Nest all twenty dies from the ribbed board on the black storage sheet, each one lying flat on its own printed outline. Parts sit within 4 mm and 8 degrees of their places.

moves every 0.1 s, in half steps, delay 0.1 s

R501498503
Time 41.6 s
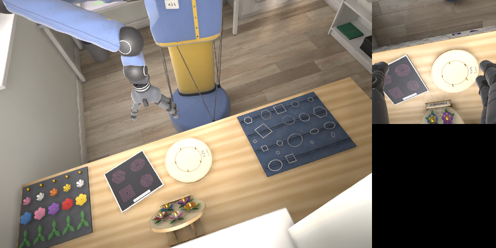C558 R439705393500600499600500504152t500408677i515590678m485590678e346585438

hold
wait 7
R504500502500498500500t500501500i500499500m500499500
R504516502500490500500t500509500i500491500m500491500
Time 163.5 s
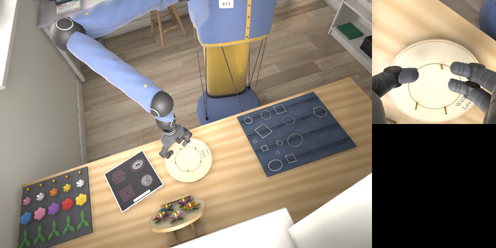C558 R459753375501600501574499568047t500464659i515534660m485534660e378627435

R606498527501510498500e555500450
R611496527501510498500
R611496527501510498500
R608498528501510498500
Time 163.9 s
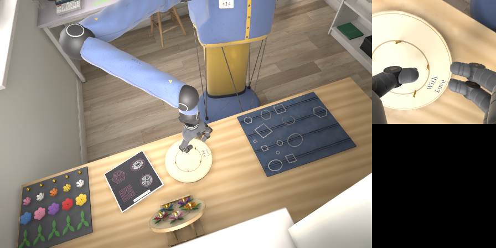C558 R485753381501600501579498562047t500464659i515534660m485534660e394627420

R608498528501510498500e567506451
R609498526501510498500e576504451
R611500527501510498500e583508451
R609500526501510498500e578512456
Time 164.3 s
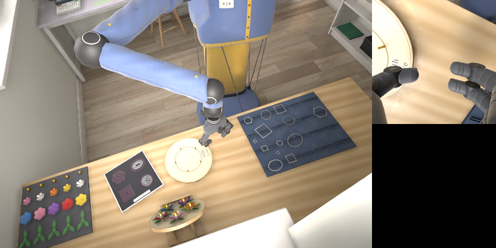C558 R508753386502600502583497555047t500464659i515534660m485534660e411628408

R609498526501508498500e587514457
R611500527500508500500e588516458
R608500528498510499500e586514464
R608500528499510497500e588512469
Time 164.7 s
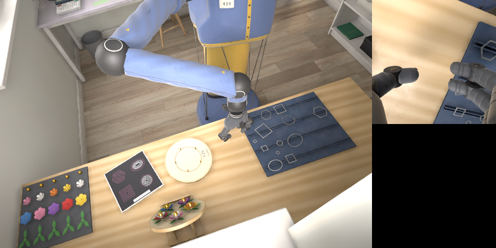C558 R528754391502600502586497550047t500464659i515534660m485534660e426630401

R609498526501510498500e594512471
R609500526501510498500e595514474
R609500526499510497500
R609500526499510497500
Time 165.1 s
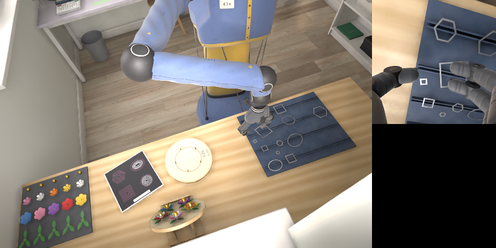C558 R551754396503600502590496544047t500464659i515534660m485534660e448632394

R608500528500510500500e600508485
R611500527500510500500e615476492
R609498526498510499500e613474497
R602500525499508497500e594496500
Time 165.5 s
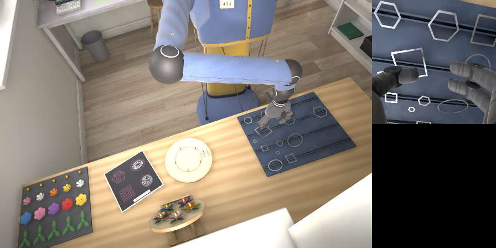C558 R575755401504600502593496536047t500464659i515534660m485534660e471631391

R596502525499508497500
R585504520499508497500
R571504518501508498500
R551508514
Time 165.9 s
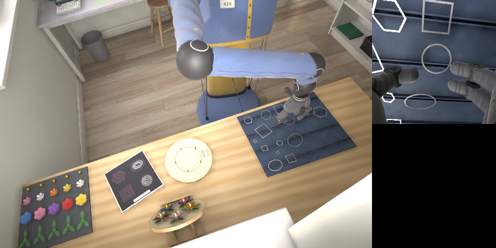C558 R595755405504600502595495531047t500464659i515534660m485534660e491632391

R529510508
R513510506498500499500
hold
hold
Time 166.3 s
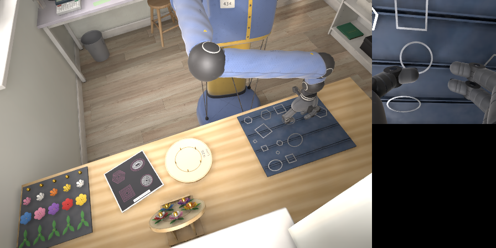C558 R602758407505600502596495528047t500464659i515534660m485534660e498635391

hold
hold
hold
R501500503
hold
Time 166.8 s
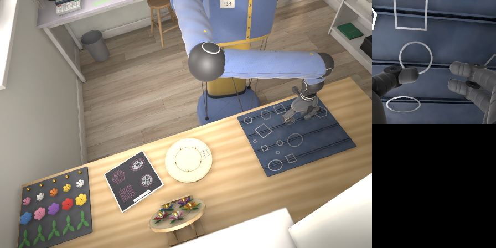C558 R602758407505600502596495528047t500464659i515534660m485534660e498635391

R501500503
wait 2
R501508503
R501518503e506510501
R502518501
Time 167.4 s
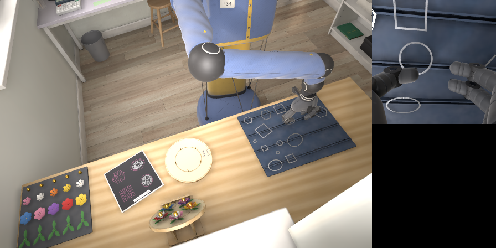C558 R602760407505600502596495528047t500464659i515534660m485534660e498636391

R502512501
R501506503
hold
hold
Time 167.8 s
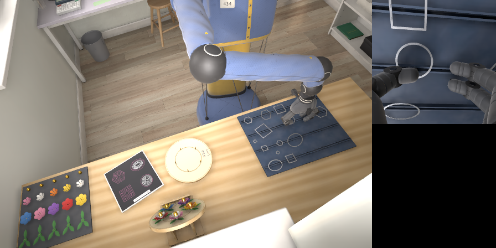C558 R602762407505600502596495528047t500465659i515534660m485534660e499637391

R503498499
R503498497
R505500493
R504500491
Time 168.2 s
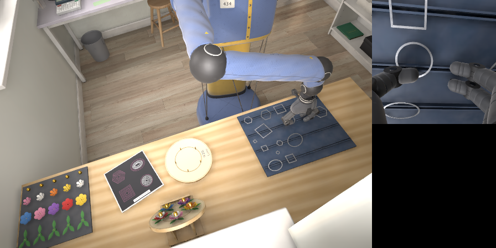C558 R603762407505600502596495528047t500465659i515534660m485534660e499637391

R505498489
R506498487t500499501
R506498492
R504498495t500500499
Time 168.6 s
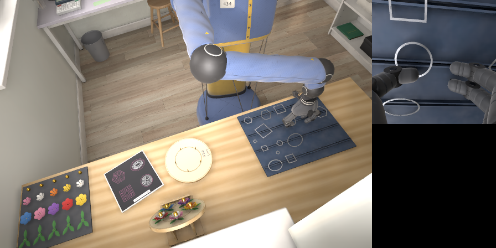C558 R603762404505600502596495528047t500464659i515534660m485534660e499637391

R501498503t500500499
R499496506
R499488506
R501482503
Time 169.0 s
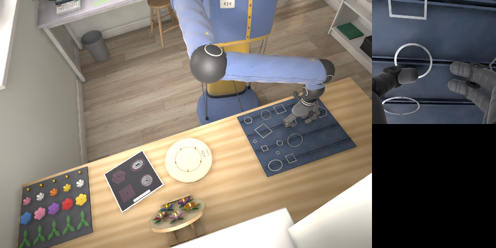C558 R603762404505600502596495528047t500464658i515534660m485534660e499637391

R502484501
hold
hold
hold
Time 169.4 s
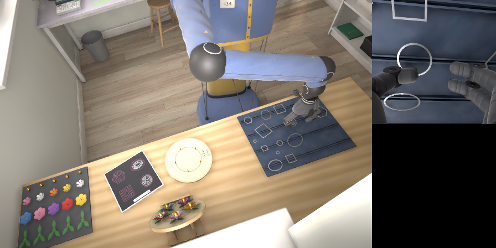C558 R603760404505600502596495528047t500464658i515534660m485534660e499636391

R501494503t500499502i500503503m500502503
R498488504
R486488507499496502500t500499502i500502502
R473492512499490502500t500499501
R468496514498484504500
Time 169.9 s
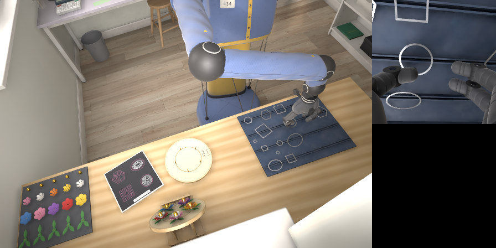C558 R601758405504600501595496530051t500463660i515537663m485536663e496634391

R468498514498480505500t500499501e491480500
R472498514499482506500
R480498511500488504500
R488502508499494502500
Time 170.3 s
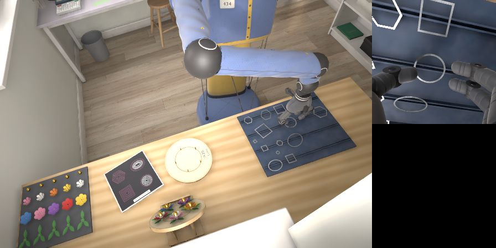C558 R595758407501600501591499542052t500462662i515537663m485536663e495630391

R497504503499498502500
R501504503
hold
hold
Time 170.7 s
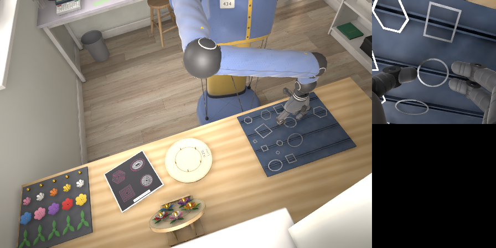C558 R593759408500600500590500544052t500462662i515537663m485536663e495631391

hold
R500506500
R500514500
R502516501500502500500
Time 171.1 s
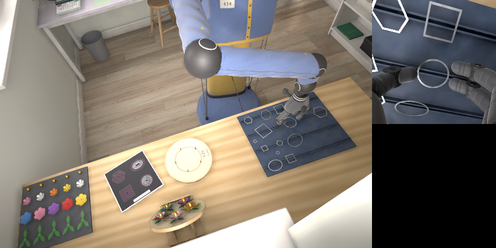C558 R593761408500600500590500544052t500462662i515537663m485536663e495632391

R502512501
hold
R502504501
hold
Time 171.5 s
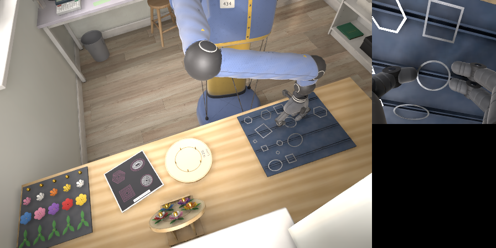C558 R593762408500600500590500543052t500462661i515537663m485536662e495633391

hold
Rt500502500i500499500m500499500
Rt500504499i500497499m500497499
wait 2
R501494503
R501484503
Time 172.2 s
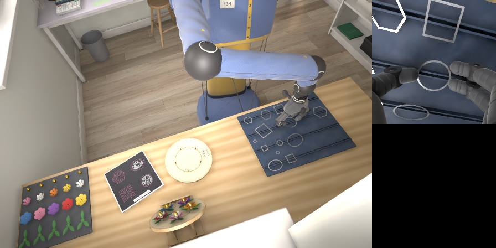C558 R593762407500600500590500543048t500464660i515534662m485535661e495633391

R502480501t500502499
hold
R501496503
Rm500497499
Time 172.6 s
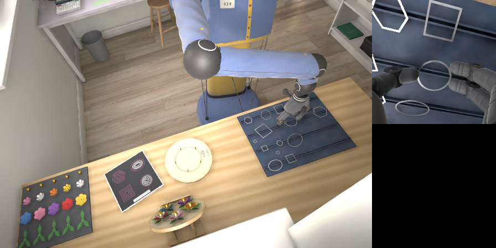C558 R593759407500600500590499543048t500464660i515534662m485536662e495632391

hold
R497492501
R490484498
R470480489
R442482479e438480497
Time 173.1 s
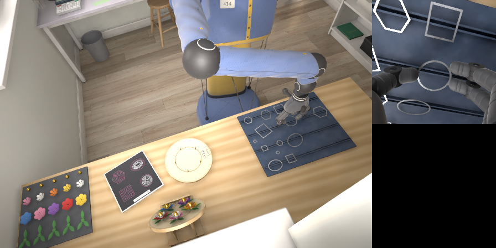C558 R592758407500600500590499543048t500464660i515534662m485536662e491630391

R421486472500498500500
R407490468
R400494465
R399496462e399492506
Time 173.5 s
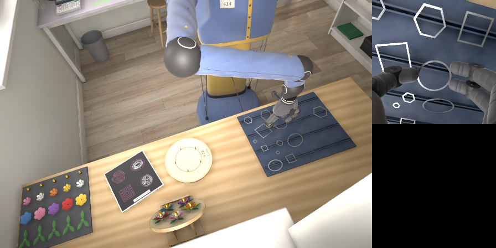C558 R574755400501600500590499544048t500464660i515534662m485536662e471627391

R402496465500498500500e406488511
R402496465e404488514
R400494465501498503500
R399494462501498503500
